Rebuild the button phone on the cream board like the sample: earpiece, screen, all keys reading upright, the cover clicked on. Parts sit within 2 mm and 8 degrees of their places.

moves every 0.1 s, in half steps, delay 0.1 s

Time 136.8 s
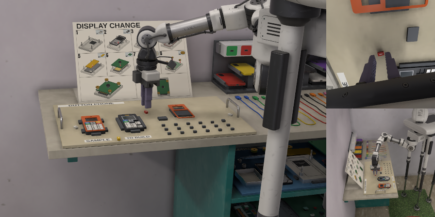C519 R492646682501600501539501408021e579563670

R500520498
R500512500
R500506502
hold
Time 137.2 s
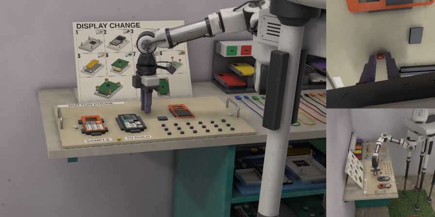C519 R492649682501600501540501408021e578565670

hold
R500500500500500500488
hold
hold
hold
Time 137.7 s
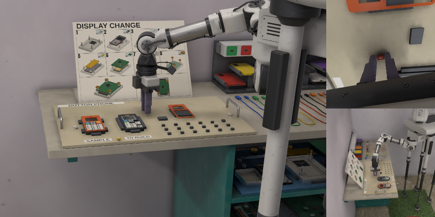C519 R492649682501600501540501408014e578566670

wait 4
R500488500
R500478498500496500500
R497472486500482500500
R494474473498460500500
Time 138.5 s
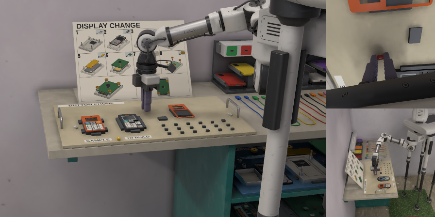C519 R492647682501600501540501409014e579564670

R489480453498432500500
R485486436500408500500
R483494424500394500500
R482498422500390500500
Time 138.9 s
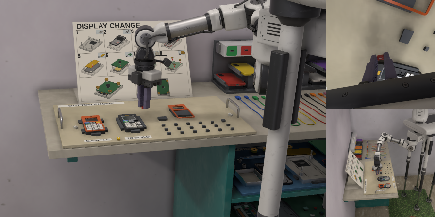C519 R490643673500600501576500436014e578563670

R483504428500396500500e481520504
R485508436500406500500
R489512453498430500500
R493512469498454500500
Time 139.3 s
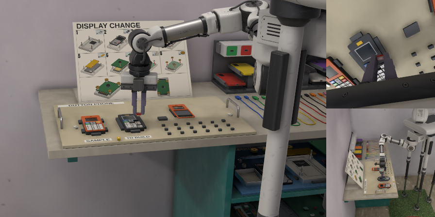C519 R486643657500600501600500505014e574566670

R496508484500478500500
hold
hold
R500500500500500500500
